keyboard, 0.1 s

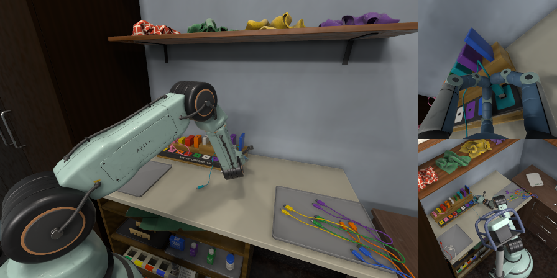R 144 460 869, 20 23 95, 20 94 -27, 3, tips 0 -2 132, 13 6 132, -11 5 131. Base. Camera 551, 0 40 92, 100 0 0

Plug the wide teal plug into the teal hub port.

> a1 f1 w1 x3
